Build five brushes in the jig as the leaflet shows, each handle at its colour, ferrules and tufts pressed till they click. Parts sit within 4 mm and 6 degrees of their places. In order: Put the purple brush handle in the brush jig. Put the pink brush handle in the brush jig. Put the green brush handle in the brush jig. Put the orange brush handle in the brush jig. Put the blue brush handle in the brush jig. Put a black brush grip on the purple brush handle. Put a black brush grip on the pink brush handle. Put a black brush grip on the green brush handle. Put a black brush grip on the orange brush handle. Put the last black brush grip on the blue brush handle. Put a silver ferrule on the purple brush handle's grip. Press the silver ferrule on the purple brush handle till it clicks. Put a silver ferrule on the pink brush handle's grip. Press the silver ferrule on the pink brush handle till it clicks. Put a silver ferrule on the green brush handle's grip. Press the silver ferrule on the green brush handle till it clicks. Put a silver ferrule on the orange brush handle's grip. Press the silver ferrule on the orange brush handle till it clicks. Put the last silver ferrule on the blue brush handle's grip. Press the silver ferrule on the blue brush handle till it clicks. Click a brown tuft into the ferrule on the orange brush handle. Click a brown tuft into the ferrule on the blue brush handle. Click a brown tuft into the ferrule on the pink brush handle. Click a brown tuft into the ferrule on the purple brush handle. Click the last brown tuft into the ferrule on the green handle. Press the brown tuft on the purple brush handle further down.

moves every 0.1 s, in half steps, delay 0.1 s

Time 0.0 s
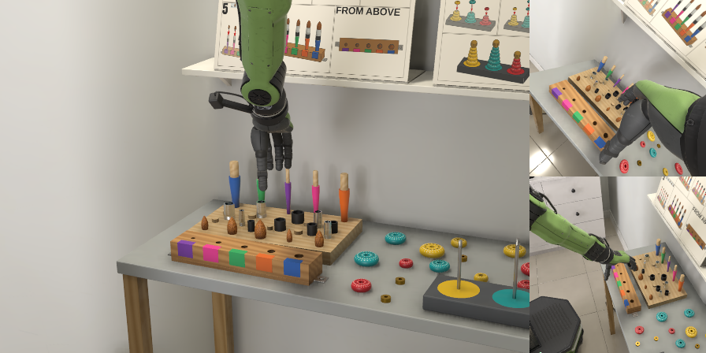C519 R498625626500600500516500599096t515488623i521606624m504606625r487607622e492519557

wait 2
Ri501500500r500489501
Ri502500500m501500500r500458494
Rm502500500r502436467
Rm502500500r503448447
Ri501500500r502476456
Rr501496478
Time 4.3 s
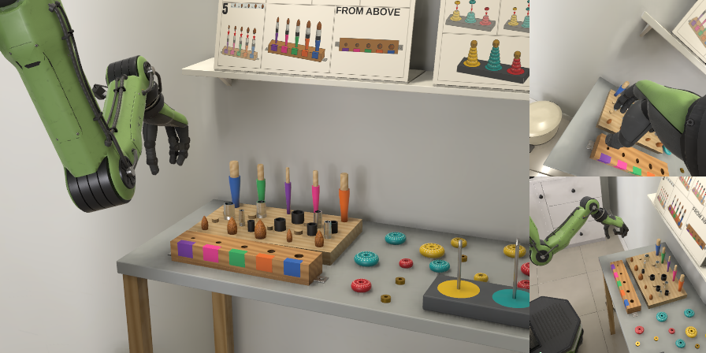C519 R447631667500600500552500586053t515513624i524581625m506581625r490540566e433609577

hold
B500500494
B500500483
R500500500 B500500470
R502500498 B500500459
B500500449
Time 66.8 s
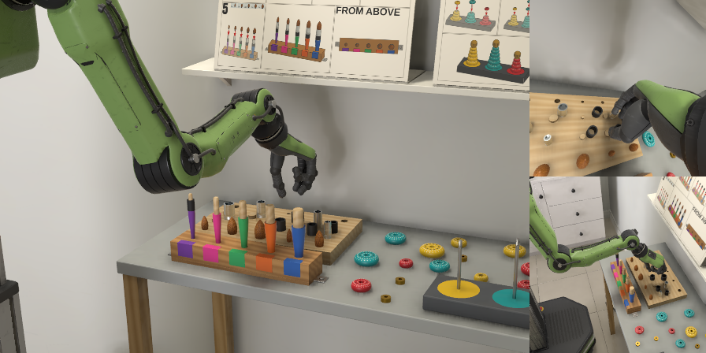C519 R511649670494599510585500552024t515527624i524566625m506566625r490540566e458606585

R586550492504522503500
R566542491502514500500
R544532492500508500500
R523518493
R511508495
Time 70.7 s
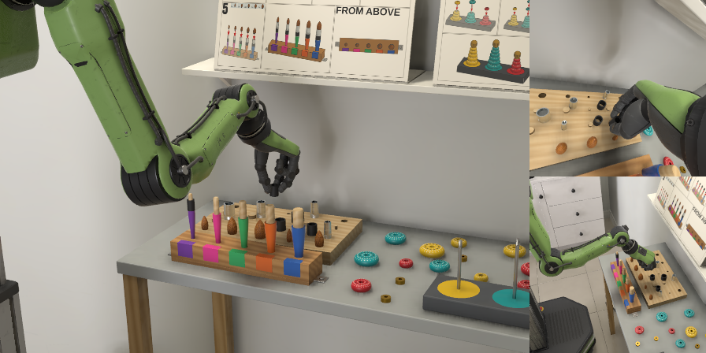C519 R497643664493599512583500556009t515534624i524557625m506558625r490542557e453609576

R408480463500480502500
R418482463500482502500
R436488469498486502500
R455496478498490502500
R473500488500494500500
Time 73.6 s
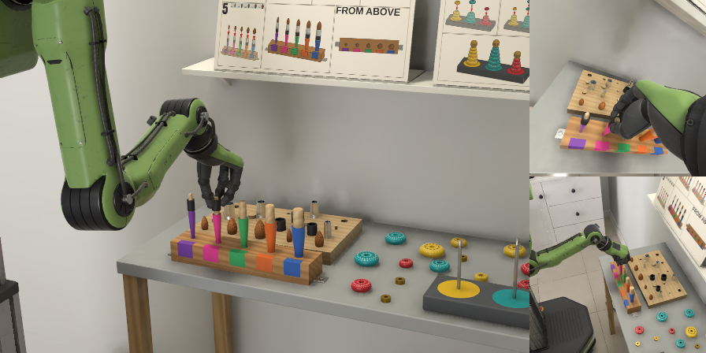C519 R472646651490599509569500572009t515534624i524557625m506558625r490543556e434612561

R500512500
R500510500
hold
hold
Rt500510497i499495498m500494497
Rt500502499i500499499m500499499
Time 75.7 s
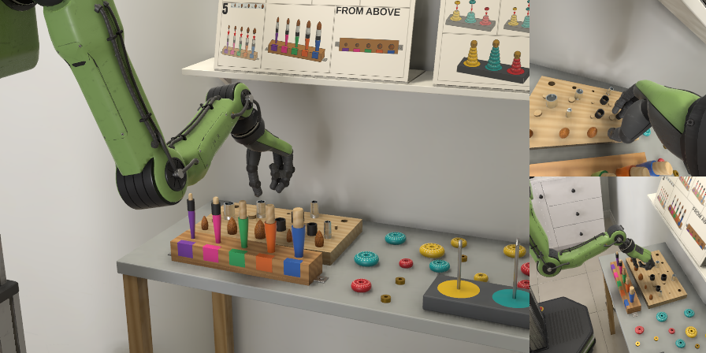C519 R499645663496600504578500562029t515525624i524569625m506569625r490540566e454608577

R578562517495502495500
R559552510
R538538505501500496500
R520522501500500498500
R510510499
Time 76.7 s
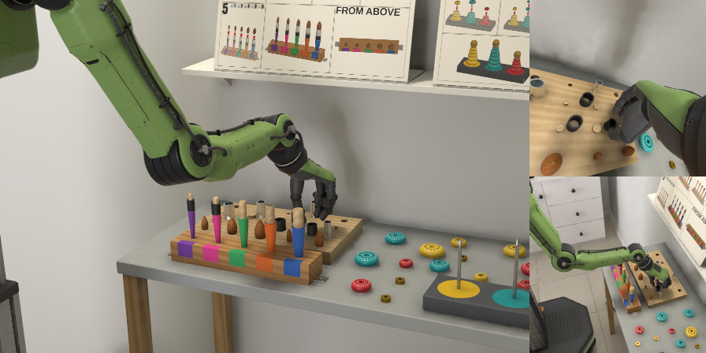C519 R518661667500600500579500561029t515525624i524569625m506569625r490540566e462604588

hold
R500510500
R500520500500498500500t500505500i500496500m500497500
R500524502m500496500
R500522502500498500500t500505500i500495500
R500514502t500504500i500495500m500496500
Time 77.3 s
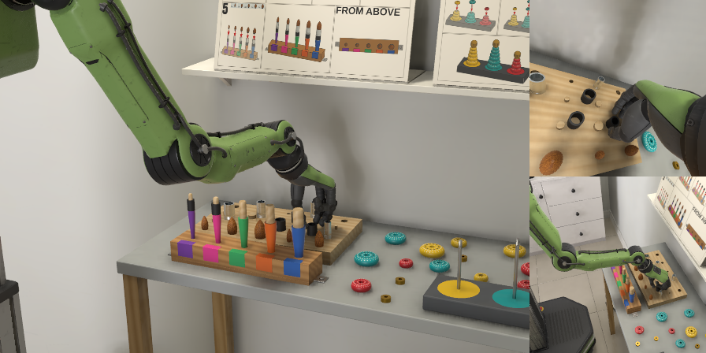C519 R518665667500600500579500561023t515528624i524566625m506566625r490540566e462603589

R500506500t500504500i500495500m500496500
Rt500504500i500495500m500496500
Rt500499500i499500500m500496500
Rt500501499i499499499m501500500
Rt500508498i499496499m500498499r500500499
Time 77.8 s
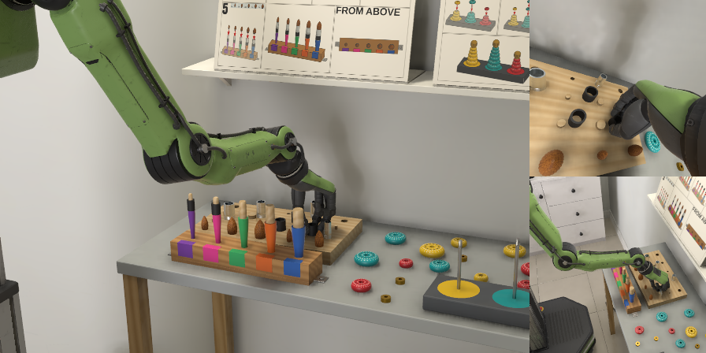C519 R518667667500600500579500562015t515531625i524561626m506562625r490540566e462603590

R500498500t501514496i499494498m500497498r500500497
R500488500
R498474500i499493498m500495498r500500497
R492454501500502500500r500500497
R484438498
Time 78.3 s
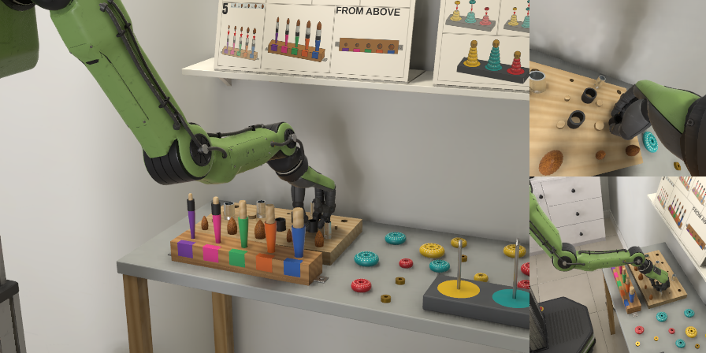C519 R518664667500600500579500562013t515533624i524561625m506562625r490540563e462604589

R467432489t501512497r500500497
R448432483500498500500t501513496i499492498m499494498r500501497
R435438473500494500500t501515495i498491497m499493497
R428448464500492500500t501515495r500501497
R425458455500492500500t501516495i498491497m500492497r500501498
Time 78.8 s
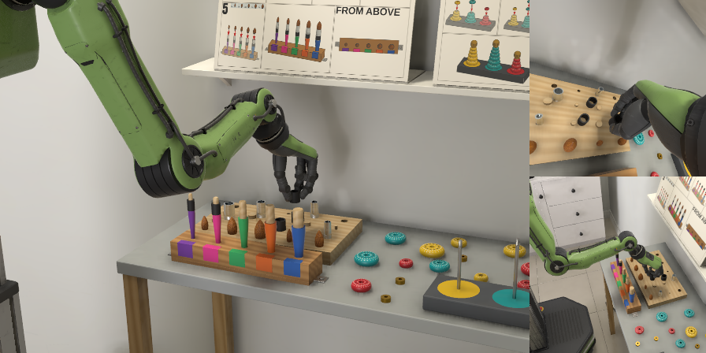C519 R508646663500600500578500563012t515533624i524560626m506561625r490541558e459606580

R426468452500492502500
R432478450498492502500
R438484451498492502500r500501499
R451492459500492500500
R468500471500494500500
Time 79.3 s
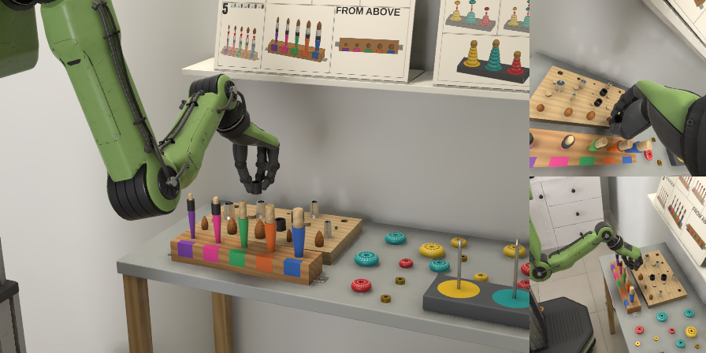C519 R489638649500600500573500568012t515534624i524560626m506561625r490542556e450609564

R482504485
R491504495
hold
R498502500
hold
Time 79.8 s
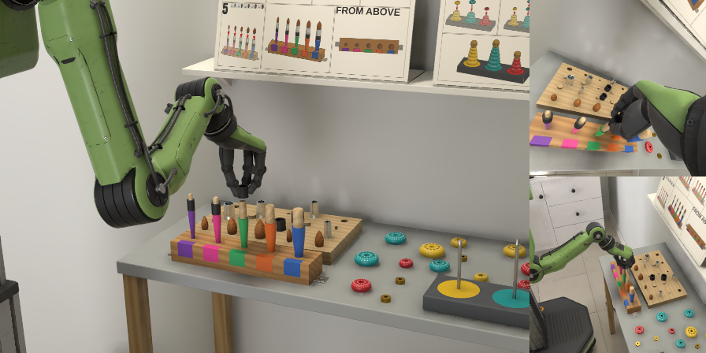C519 R485638645500600500571500570012t515534624i524560626m506561625r490543556e447610559

hold
hold
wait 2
R498502500500498500500
R498506500
R498510500
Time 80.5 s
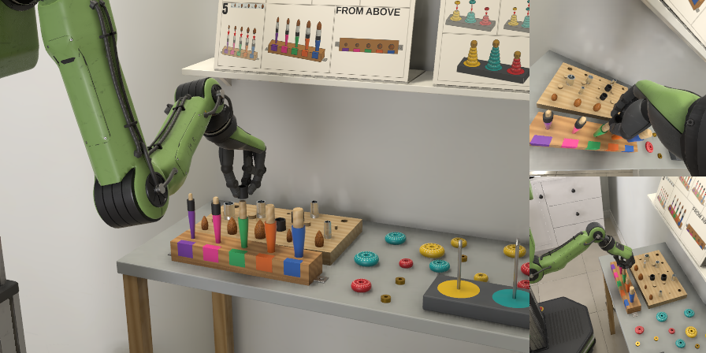C519 R485638645500600500571500571012t515534624i524560626m506561625r490543556e447610559

R500512500500498500500
R500512500
R500510500
R500510500
R500510500500498500500
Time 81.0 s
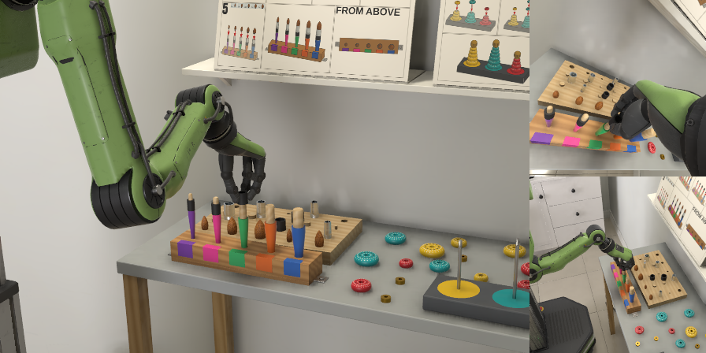C519 R484641645500600500570500572012t515534624i524560626m506561625r490543556e446610558

R500512500
R500512500
R500510500
R500510500
R500512500500498500500
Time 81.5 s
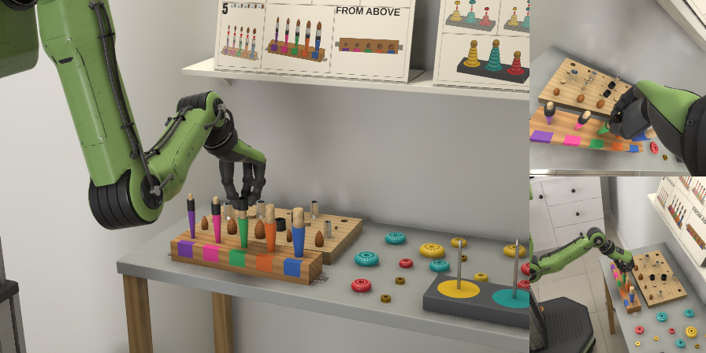C519 R484644645500600500569500572012t515534624i524560626m506561625r490543556e445610558

R498512500
R498510500
R500510500
R500512498
R500510498500498500500
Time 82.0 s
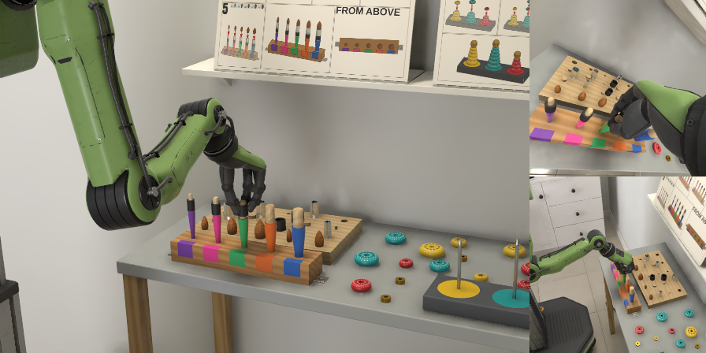C519 R484647645500600500568500573012t515533624i524560626m506561625r490543556e445610557

hold
R500502500
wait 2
R500500500t501509497i499494498m500495498
Rt500502500i500499500m500499500
Rt500499500i500501500m500501500
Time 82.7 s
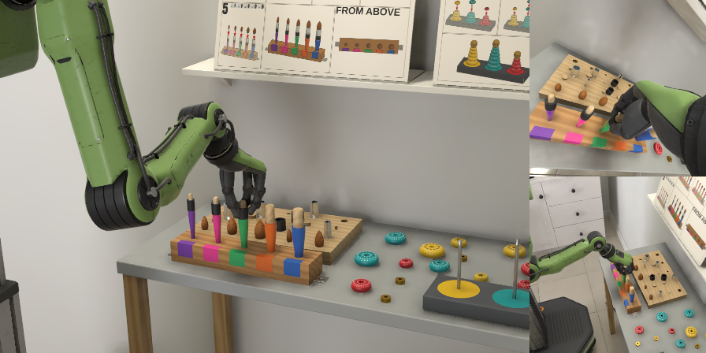C519 R484648645500600500568500573012t515533624i524560626m506561625r490543556e444610557

R500500500t500498500i500503500m500503500
Rt500497500i500504500m500504500
R500498500t500494500i500507500m500507500r500499502
R500488500500502500500m500505500r500499505
R502476502r500499505
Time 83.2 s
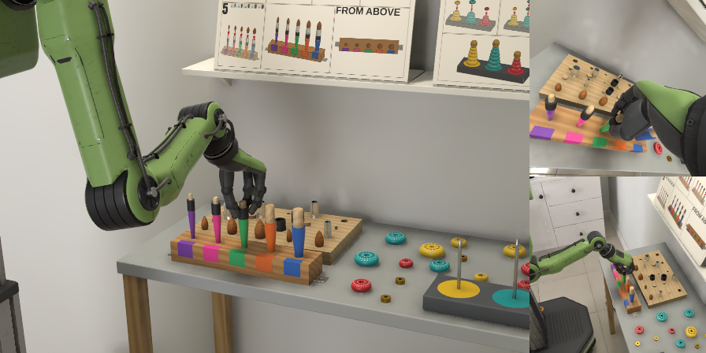C519 R484648645500600500568500573021t515529624i524565626m506565625r490543556e444610557

R503462506500504500500r500499505
R506454513500506500500t500498500i500502500m500502500r500499505
R518462533t500498500r500499505
R529478554
R539502570
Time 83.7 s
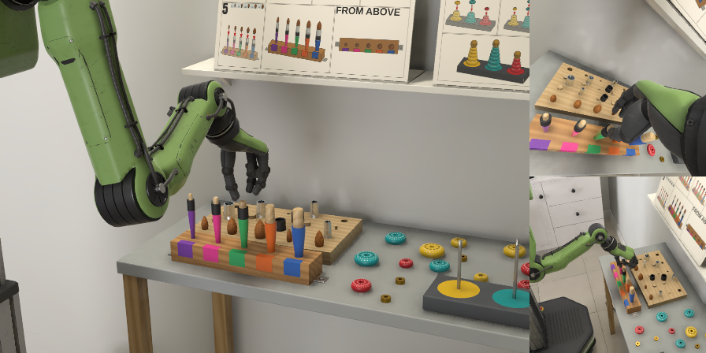C519 R486639648500600500571500571030t515524624i524570626m506570625r490541564e448610563

R544524577500498500500
R543544572500496500500
R540558564500496500500
R535566553502496498500
R529566542502494498500
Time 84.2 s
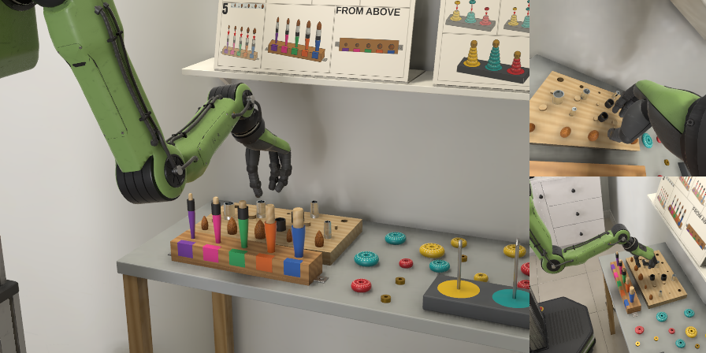C519 R497647668499600499569501572031t515524624i524570626m506570625r490540566e452608583

R521556527
R512542516
R505526507
R502514500
R500508498
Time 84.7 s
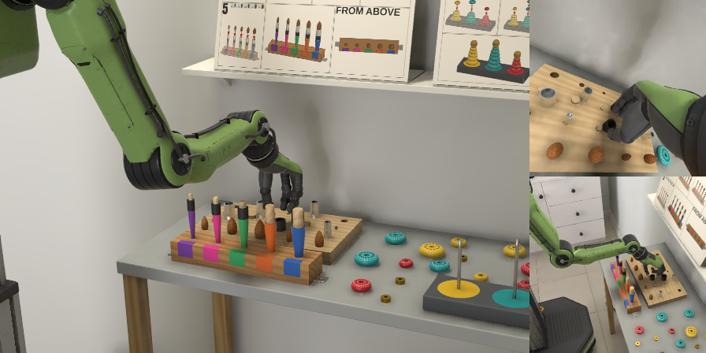C519 R502660675500600500567500574031t515524624i524570626m506570625r490540566e454606591

R500504500500498500500
hold
R500500500500500500500
hold
hold
hold
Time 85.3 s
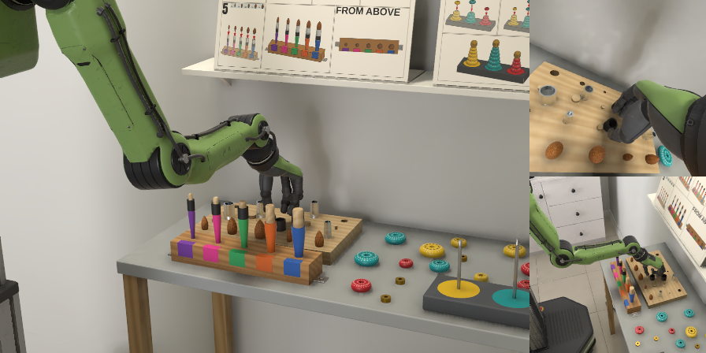C519 R502661675500600500567500575031t515524624i524570626m506570625r490540566e454606591

R500508500
R498518500500498500500t500505500i499494500m501496500
R498522500
R500522500t500505500i500493499m500496500
R500514500t500505500i500493499m500495500
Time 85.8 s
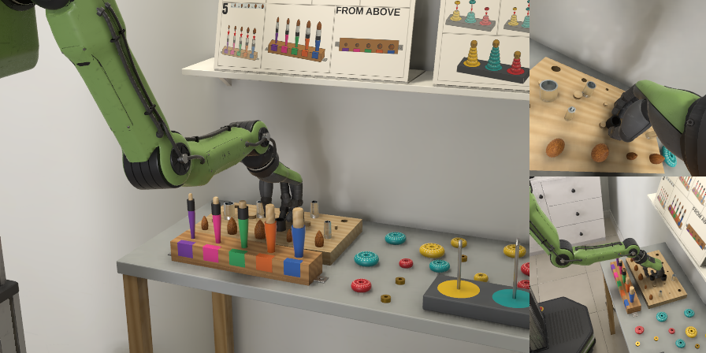C519 R502665675500600500566500575023t515528624i523565626m507567625r490540566e453606591

R500506500t500504500i500494500m500495500
Rt500499500i500501500m500495500
R500502500t500504499i500499500m500499500
Rt501511497i499496498m500497498r500500498
Rt502517495i499493498m499495497r500500497
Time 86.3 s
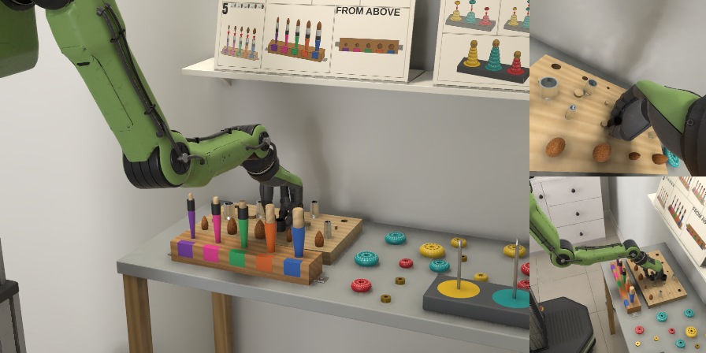C519 R502667675500600500566500575018t515529625i524562625m506563626r490540566e453606591

R500498500t501513496i499495498m499495498
R500486500t501512497i499494498r500500497
R500470498r500500497
R498450486500504500500m500494498
R494436471500508500500r500500497
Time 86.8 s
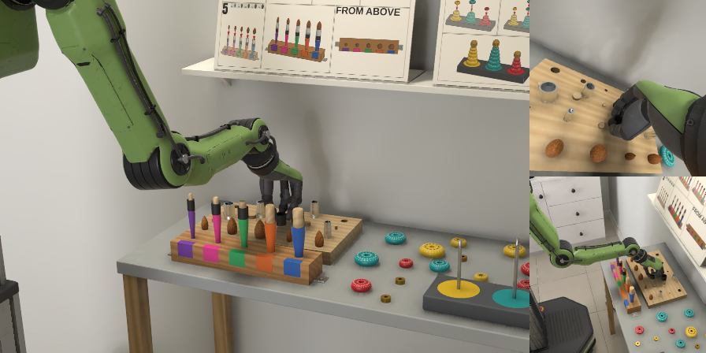C519 R502662674500600500566500575016t515531624i524562625m506564625r490541561e453606591

R493430451500512500500
R491430434500516500500t501514496i499493498m500493497r500501497
R488436422500518500500t501516495i499492498m500492497
R488444414498520500500r500501498
R488456412498520502500r500501498
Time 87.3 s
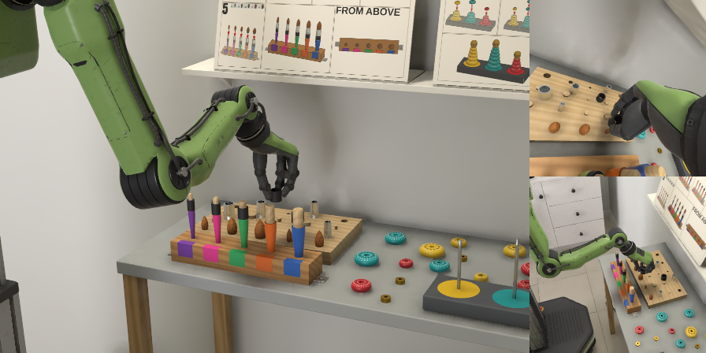C519 R500644657500600501576499565016t515532624i524561625m506563625r490541557e454608575

R489468418500520500500i498492497r500501499
R493482434500516500500
R494492453498512502500
R496500473t502514496i499494498m500493497r500501500
R497502490500502500500
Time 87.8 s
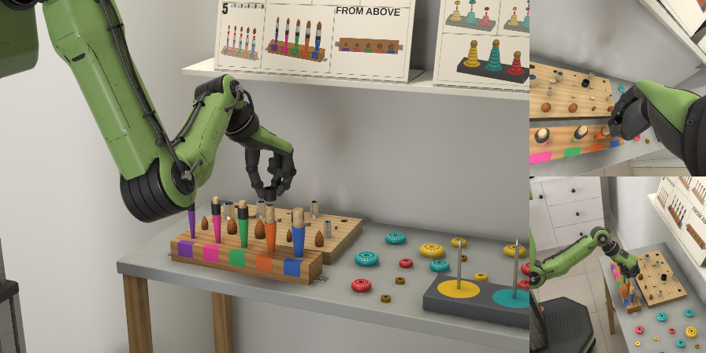C519 R497637639500600500585500553016t515531624i523561625m506563625r490542556e458606557

R501502496
Rt501514496
hold
hold
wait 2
Rt501511497i499495499m500494498
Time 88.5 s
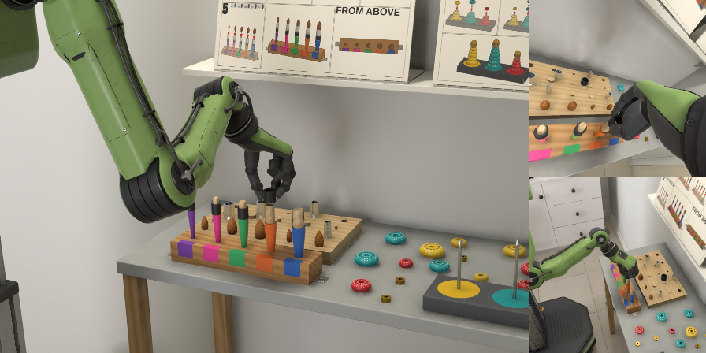C519 R497638638500600500585500553016t515531624i524561625m506563625r490543556e458605555

hold
hold
R500502500i499494498
R500506500
R500510502500498500500
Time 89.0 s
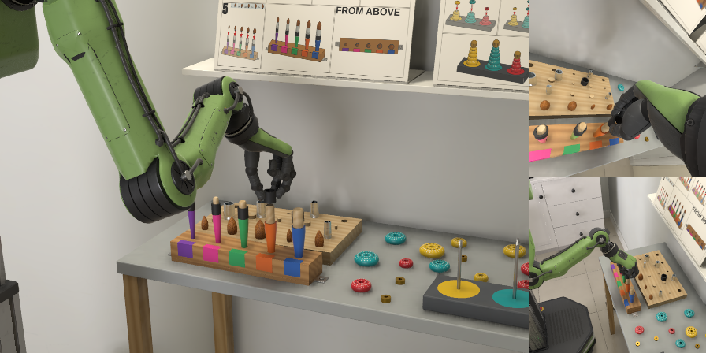C519 R497638638500600500585500553016t515531624i524561626m506563625r490543556e458605555

R500512502
R500512500500498500500
R498510500500498500500
R498510500500498500500
R500512500500498500500
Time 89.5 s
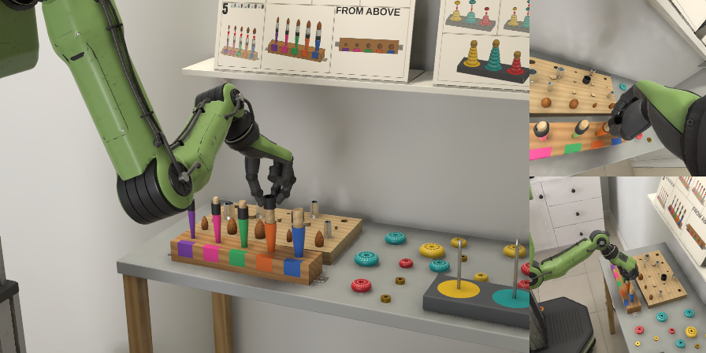C519 R497641639500600500584500554016t515531624i524561625m506563625r490543556e457606554

R500512500500498500500
R500510502500498500500
R500510502500498500500
R500510500500498500500
R498512500500498500500
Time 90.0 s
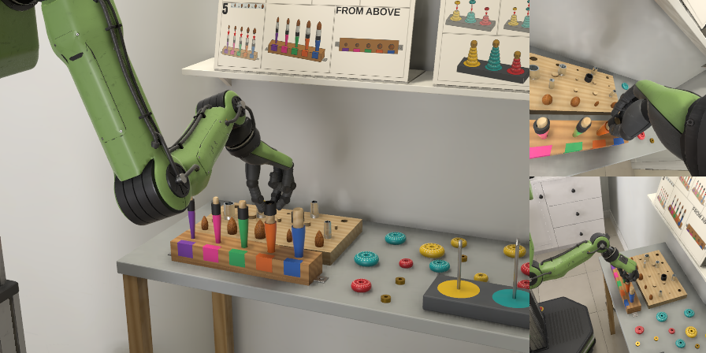C519 R497644639500600500583500556016t515531624i524561625m506563625r490543556e456606554

R498512500500498500500
R500510500500498500500
R500510500500498500500
R500512500500498500500
R500510500500498500500
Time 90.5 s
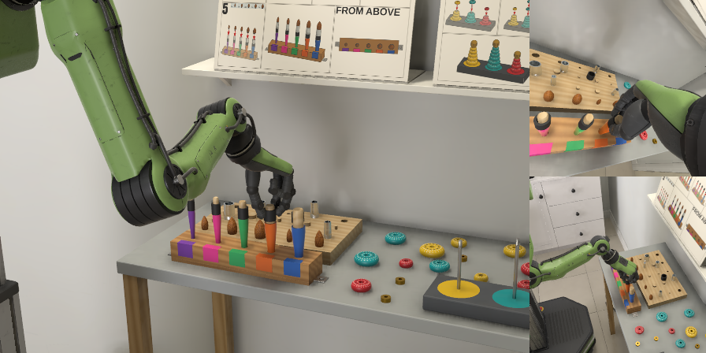C519 R497647639500600500582500558016t515531624i524561625m506563625r490543556e455606554

R500506500
hold
Rt501512496
Rt502514496i499493498m499493497
Rt501511497i499495498m500495498
R500500500t500503500i500499500m500498500
Rt500499500i500501500m500501500
R500500500t500498500i500503500m500503500
Rt500497500i500504500m500504500
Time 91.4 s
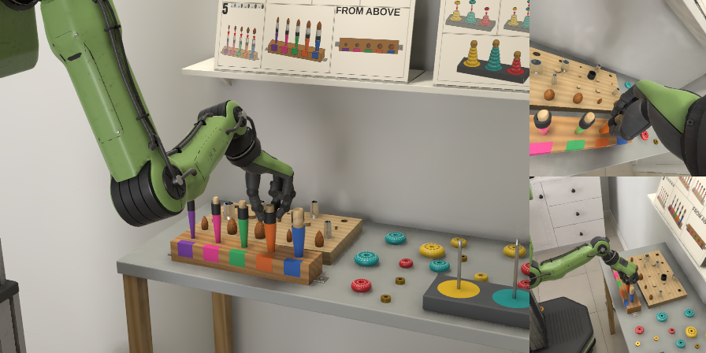C519 R497648639500600500581500558018t515530625i524562625m506564625r490543556e455606554

Rt500496500i500506500m500505500
R500496500t500495500i500506500m500504500r500498504
R500486500500502500500r500497506
R500474502500504500500r500497507
R500460512r500499506
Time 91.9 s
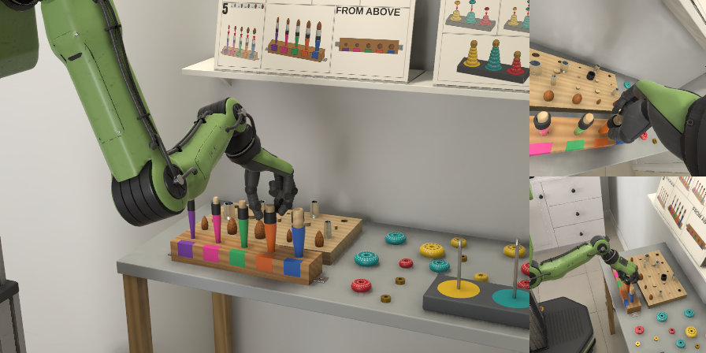C519 R497646639500600500582500557030t514524624i524569625m506570625r490541561e455606554

R500454526498498498500t501498500i500502500m500502500r500500504
R505456553494488497500
R510466574493480495500i500502500r500500501
R513484581493474493500t500499500
R516500577491470493500
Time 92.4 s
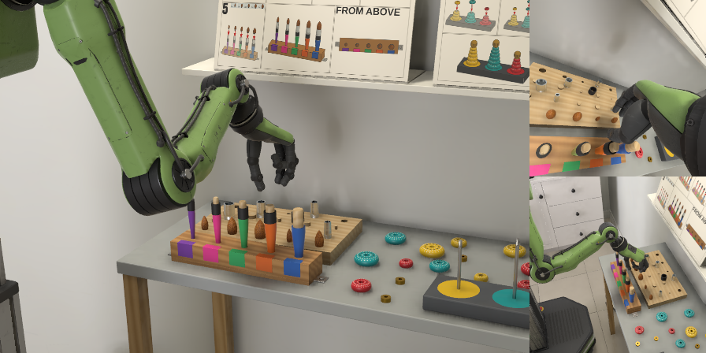C519 R499636651503600496576500565034t515522624i524572625m506572625r490540566e457607567

R519512571491468491500
R519520565493468489500
R520530563493470489500
R522538564493470489500
R522548562494470487500
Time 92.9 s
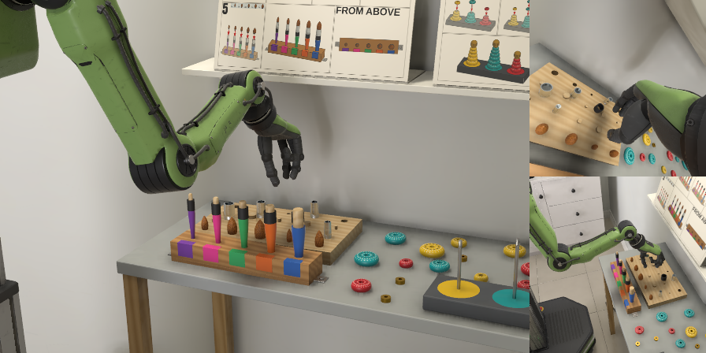C519 R505641670514599490554501584035t515522624i524572625m506572625r490540566e456606586

R524558560496472487500
R522562549497478490500
R517560537499484492500
R511550522501490496500
R507538511500496498500
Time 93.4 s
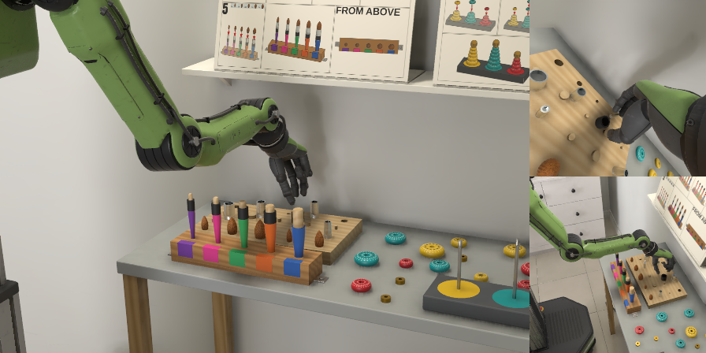C519 R511657684525596490535500594035t515522624i524572625m506572625r490540566e457602601

R501524504
R500512500
R500504500
R500502500
R500502500
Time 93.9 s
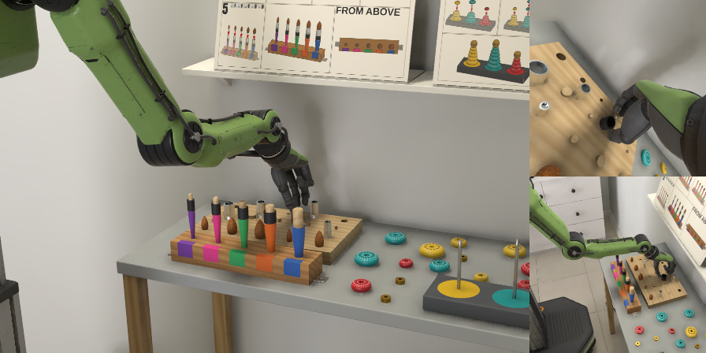C519 R512661685526596491534500594035t515522624i524572625m506572625r490540566e458601603

hold
hold
R500502500
R500510500500498500500
R498518502t500505500i500496500m500496500
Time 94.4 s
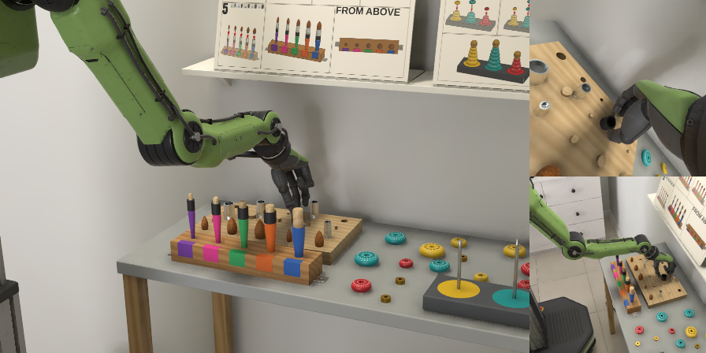C519 R512662685526596491534500594035t515522624i524572625m506572625r490540566e458601603

R498522502i500495500m500495500
R500522500500498500500t500505500m500495500
R500516500t500505500i500495500m500495500
Rt500504500i500495500m500495500
Rt500504500i500495500m500495500
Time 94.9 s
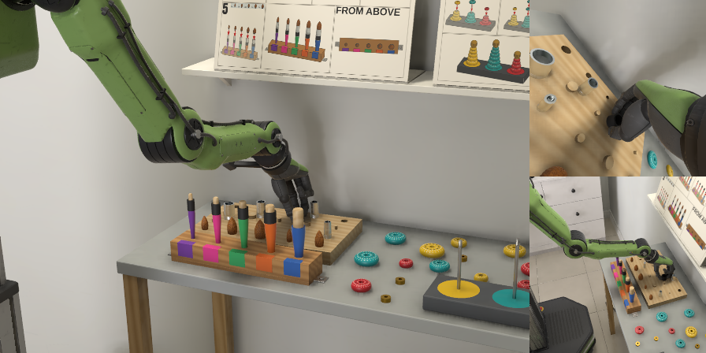C519 R512667685526596491532500595023t515528625i524566625m506566625r490540566e458600605

Rt500503499i500499499m500499499
Rt501510497i499497498m500497498r500500499
Rt501516495i499494498m500495497r500500497
R500498500t501517495i498492498m500493497
R500486500i499491498r500500497
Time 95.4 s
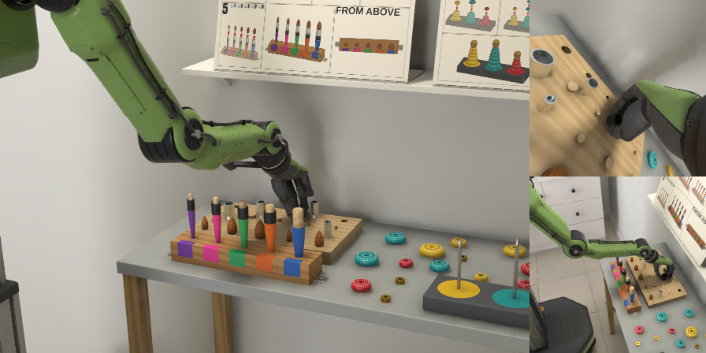C519 R511667685526596491532500595020t515530624i524565625m506564625r490540564e458600605

R500470498500502500500m499492497r500500497
R502448486500506500500
R504434470500508500500r500500497
R506430444500512500500
R505436422500518500500m500493498r500501497
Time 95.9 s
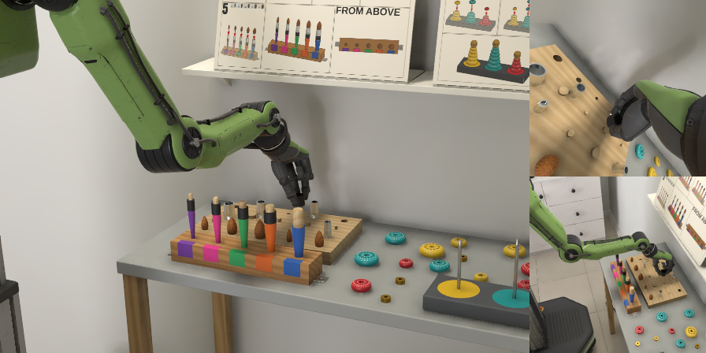C519 R512654680526596490537500593019t515530624i524565625m506564625r490540560e458602599

R503446407500520500500
R499456403500522500500
R498462397498524502500t502516495r500501499
R496468395498526502500
R496476398500526500500
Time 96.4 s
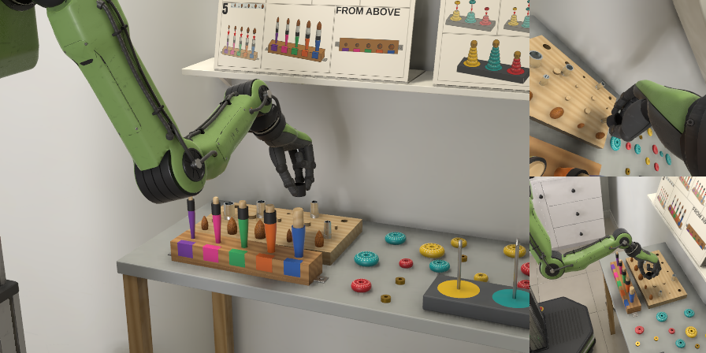C519 R512642657524596486553499585019t515530624i524565625m506564625r490541557e460606576

R495482404500524500500m500493497r500501499
R496488423498520500500
R497496447498514500500
R498500471498508500500
R500502488
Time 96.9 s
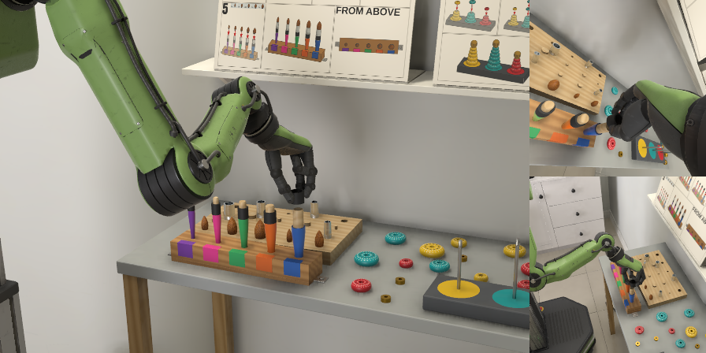C519 R510638633520596482569499573019t515530624i524565625m506564625r490543556e465602554

R501502496
hold
hold
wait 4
R500502500
R500506498
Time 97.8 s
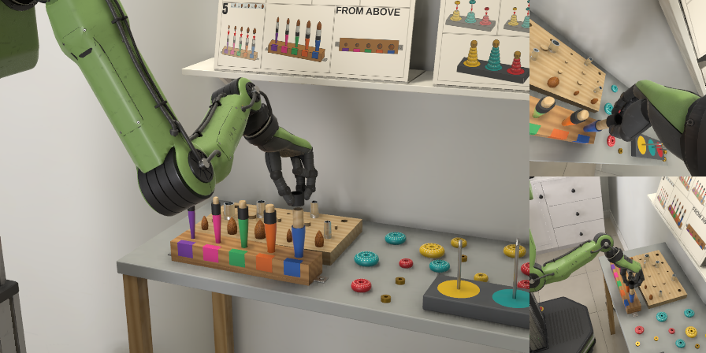C519 R510638632520596481569500572019t515530624i524565625m506564625r490543556e465602553

R500510498500500500500
R500512498500498500500
R500512500
R500512500500498500500
R500510500500496500500
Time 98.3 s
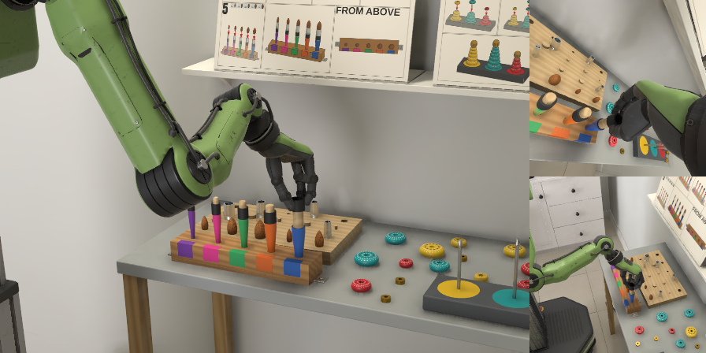C519 R510641632520596481568500573019t515530624i524565625m506564625r490543556e465602552

R498510500
R498510500500498500500
R500512500500498500500
R500512500500498500500
R500512500500498500500
